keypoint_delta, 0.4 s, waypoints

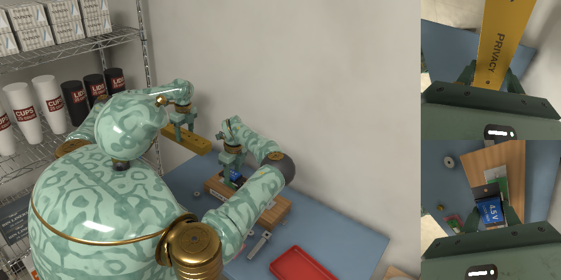R 74 752 901, 0 100 -1, 67 0 74, 49. L -115 691 1090, 0 100 0, 67 0 74, 60. Base. Camera 1714, -1 55 84, 100 1 0

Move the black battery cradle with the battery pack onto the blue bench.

R439520447503499505494500495 L500499499493499494507499509 B500500500
